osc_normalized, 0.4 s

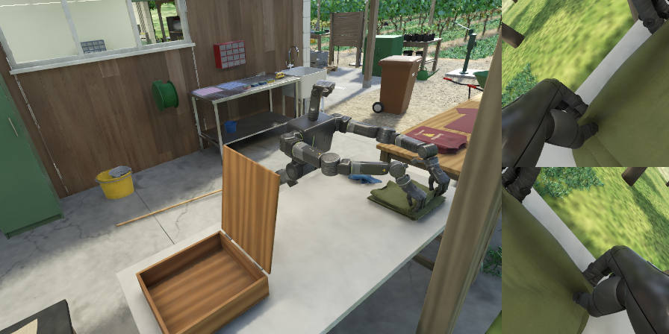R 743 -53 58, 0 1 -100, 97 24 1, 4, tips 17 34 125, 23 54 127, 5 52 127, -13 50 123, -28 51 110. L 754 135 57, 0 0 -100, -94 34 0, 4, tips 19 -36 124, 21 -56 127, 2 -53 127, -13 -50 123, -28 -51 110. Base. Camera 1222 -1356 982, -71 52 -47, 62 78 -9

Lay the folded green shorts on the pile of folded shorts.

[0.039, 0.006, 0.039, -0.007, -0.020, 0.001, -0.26, -0.016, -0.290, 0.040, -0.001, 0.238, 0.014, -0.005, 0.196, 0.009, 0.002, 0.157, -0.007, 0.004, 0.157, -0.003, 0.043, -0.012, 0.038, -0.008, -0.022, -0.003, -0.24, -0.022, 0.296, 0.038, 0.005, -0.221, 0.014, 0.006, -0.178, 0.008, 0.004, -0.148, -0.003, 0.004, -0.157, -0.003, 0.000, 0.000, 0.000]
